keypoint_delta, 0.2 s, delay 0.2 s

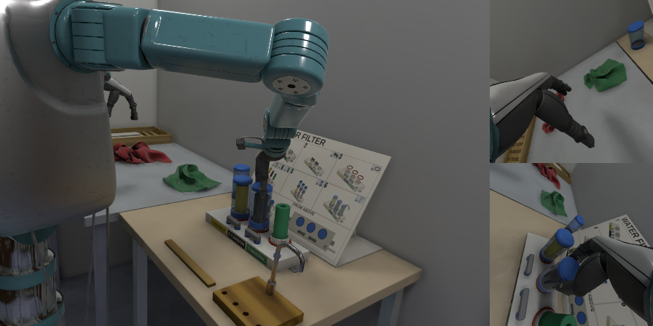R 69 338 935, 0 100 0, -5 0 100, 47, tips 16 15 124, 21 77 125, 4 77 125. L -395 234 1243, 0 100 0, -55 0 -84, 96, tips 15 12 123, 21 -106 124, 4 -106 125. Base. Camera 480, 2 28 96, 100 -7 0

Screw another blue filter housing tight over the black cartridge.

R501500501474500519524500479t503540488i499471492m500486496 L500500500 B500500500
